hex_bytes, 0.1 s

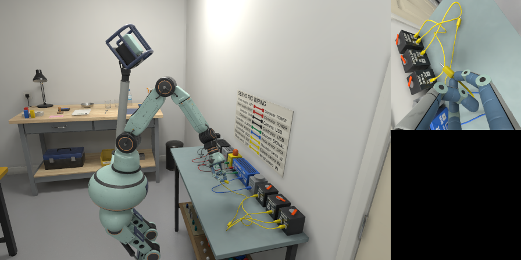R 171 660 1152, 36 81 -46, -54 59 61, 13, tips 0 28 101, 8 0 143, -8 -1 142. Base. Camera 795, 1 32 95, 100 -3 0

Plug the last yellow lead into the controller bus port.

77C84D7E17F577B739EC8800800800800800800800800800800800800
